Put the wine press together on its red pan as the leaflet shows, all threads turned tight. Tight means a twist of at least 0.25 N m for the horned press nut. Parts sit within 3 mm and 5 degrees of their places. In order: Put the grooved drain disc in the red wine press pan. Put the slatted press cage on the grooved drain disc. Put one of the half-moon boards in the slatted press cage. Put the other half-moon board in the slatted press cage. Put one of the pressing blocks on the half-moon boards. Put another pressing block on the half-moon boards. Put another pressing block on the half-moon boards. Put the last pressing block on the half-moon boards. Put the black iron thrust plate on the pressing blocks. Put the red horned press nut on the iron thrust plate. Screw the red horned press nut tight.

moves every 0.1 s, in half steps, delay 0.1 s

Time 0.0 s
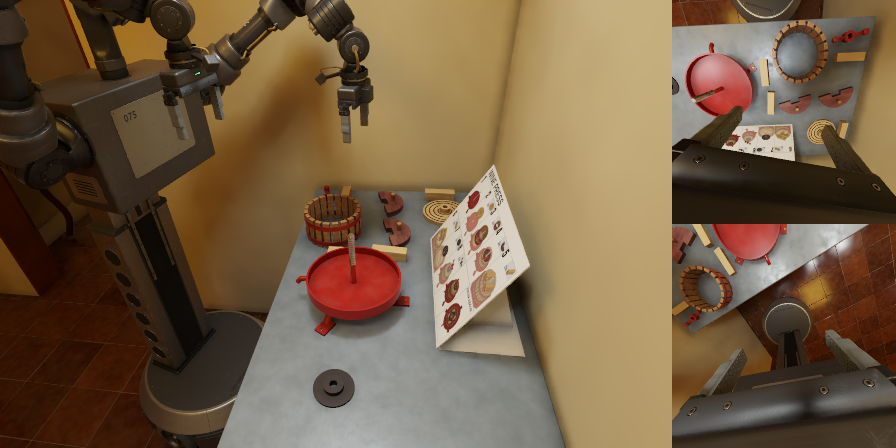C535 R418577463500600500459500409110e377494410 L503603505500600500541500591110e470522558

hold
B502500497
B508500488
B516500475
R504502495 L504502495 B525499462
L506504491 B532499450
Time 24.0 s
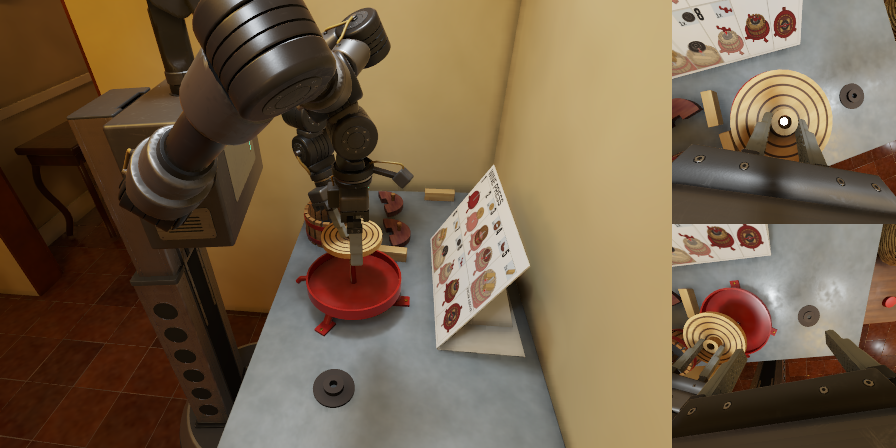C535 R498615401500600500498500400110e480518348 L496644445533591474438500422034e510550498

L498586501e515578483
L500586500e513584487
L500586500e510584490
L500576503e506570495
L500560503500500500500e504558502
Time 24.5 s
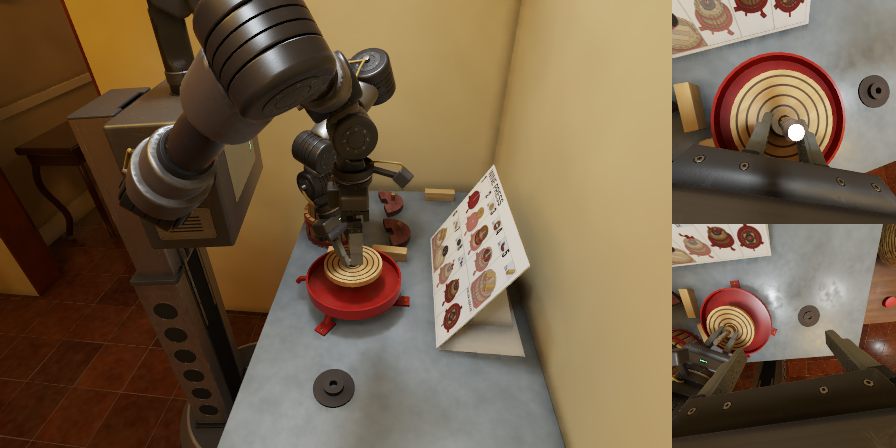C535 R498615401500600500498500400110e480518348 L496666445533591474438500422034e513570495

L498542501e504542502
L500528500
L501512502
hold
hold
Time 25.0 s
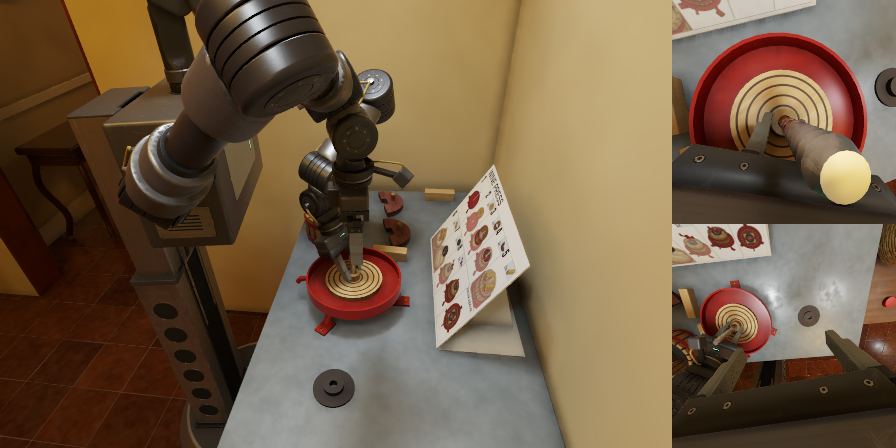C535 R498615401500600500498500400110e480517348 L496674445533591474438500422034e514577496

L500498500500500500511
hold
hold
hold
hold
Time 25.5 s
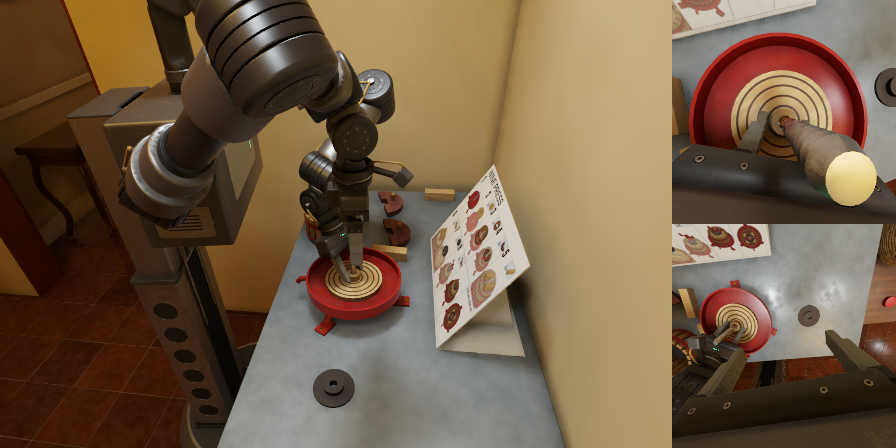C535 R498615401500600500498500400110e480517348 L496674445533591474437500422045e514577496

hold
L500484500
L498462501
L498430501
L500404500
L500386500
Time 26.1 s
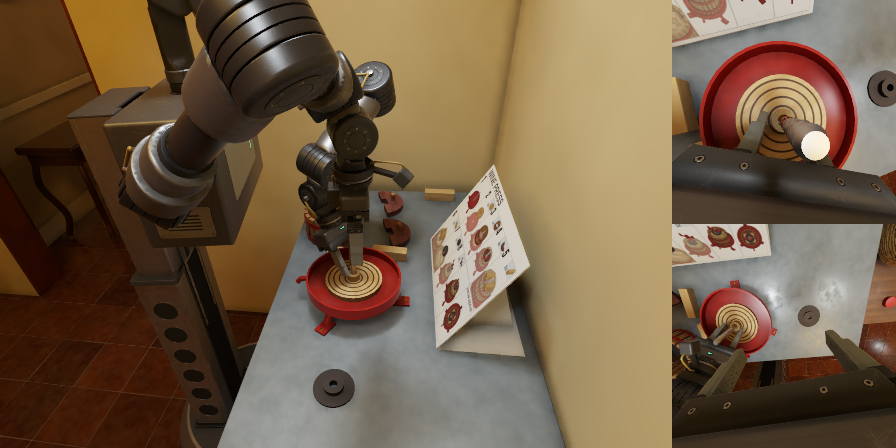C535 R498615401500600500498500400110e480517348 L496664445533591474437500422045e513565496

L500382500e478380517
L504384505501498502500e475386529
L515390513502494503500
L544414534506486508500
L572444555510476513500
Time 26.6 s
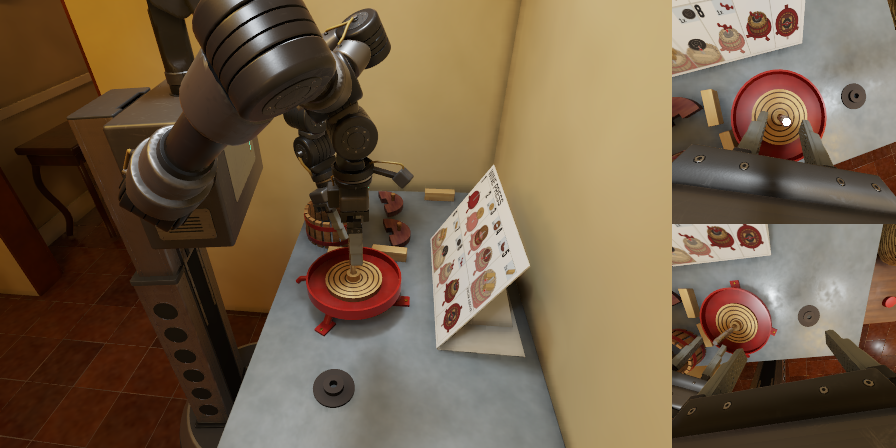C535 R498615401500600500498500400110e480518348 L498636447532591476440500420045e509539506

L589462570511470517500
L590468572509468518500
L590468572509468518500
L588466569509470518500
L587466567509470518500e492488552
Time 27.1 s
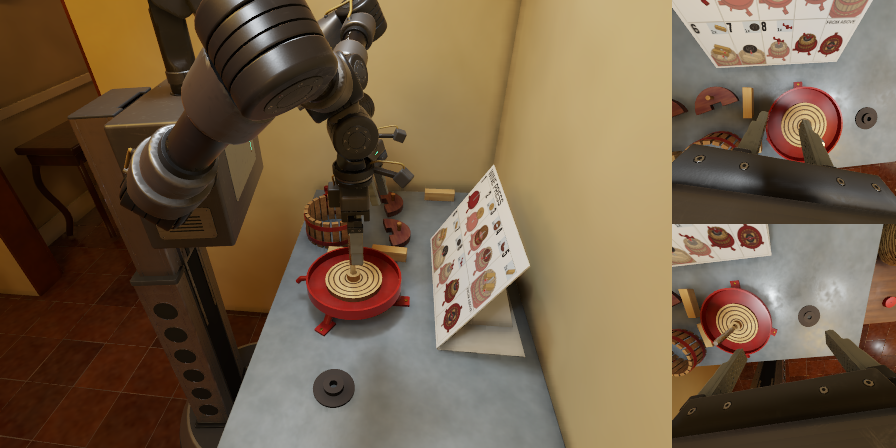C535 R498615402500600500498500400110e480518348 L519626464522597490462500408045e509537529

L589466568506468518500e489484538
L589468568506468518500e484472522
L587466567505470519500e486476508
L578468559502474516500e493486498
L566472550503476513500
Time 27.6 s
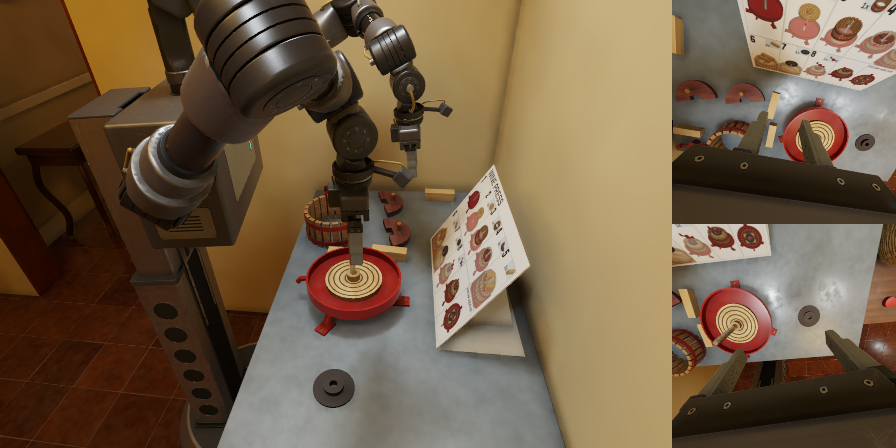C535 R498615401500600500498500400110e480518348 L541618481507600499487500401045e506532534

L548482536502482509500
L530490523502490506500
L513496510
L504496502500498500500
hold
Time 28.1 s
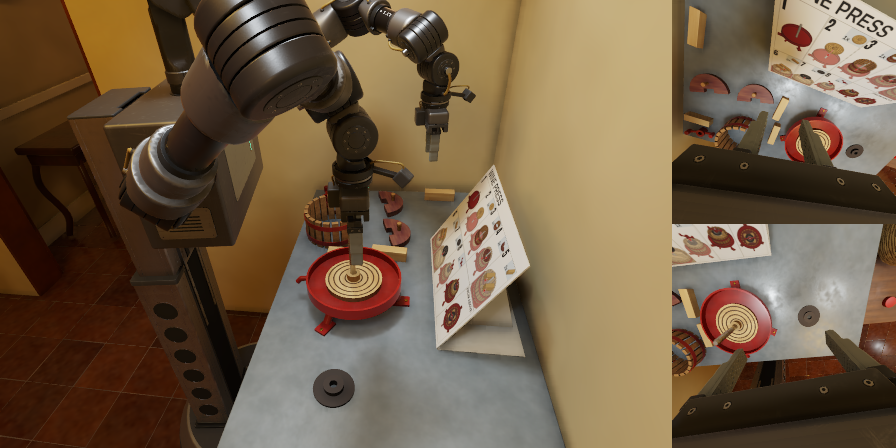C535 R498615401500600500498500400110e480518348 L550615488500600500498500400045e506532532

hold
hold
B499500505
B497500518
L497500502 B494500536
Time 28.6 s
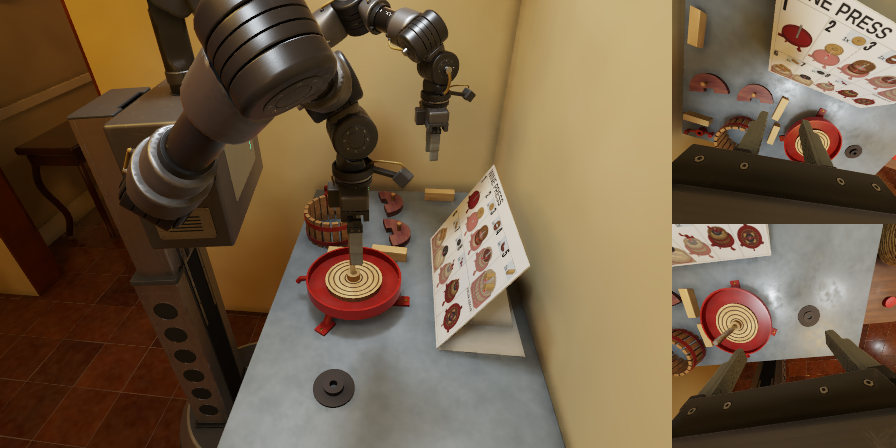C535 R499615402500600500499500400110e481518349 L549614489500600500500500400045e504532534

R499498506 L498500507 B491500552
L497500510 B490499562
B489499565
B490499560
B492500548
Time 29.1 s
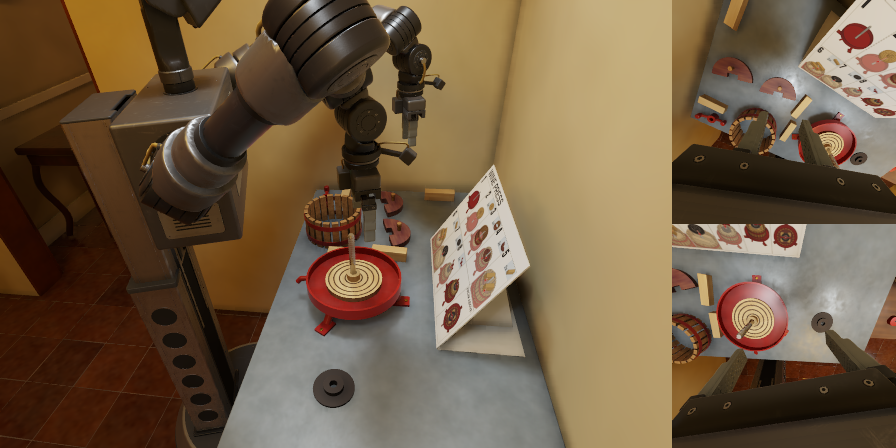C535 R503614422500600500519500402110e497518368 L535615518501600499520499402045e481532553

B495500532
B497500514
R502502496 L504500495
hold
hold
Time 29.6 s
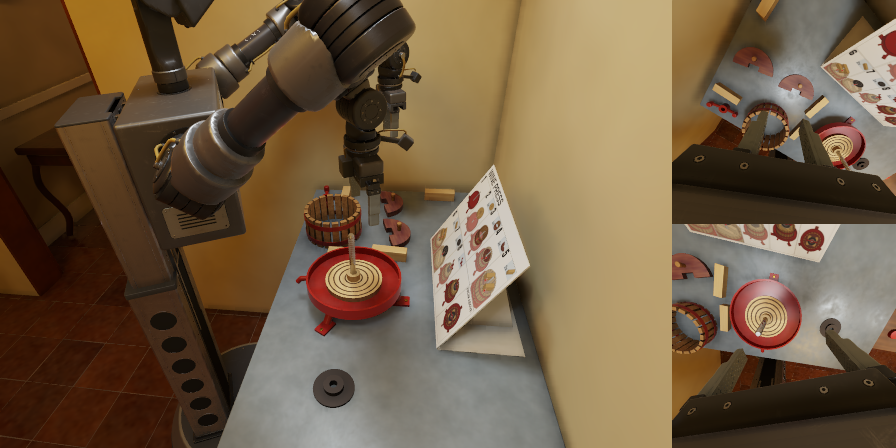C535 R504615430500600500527500404110e501518373 L528614528501600500527499404045e474532557

hold
R498498501
hold
hold
R501502502500502500460
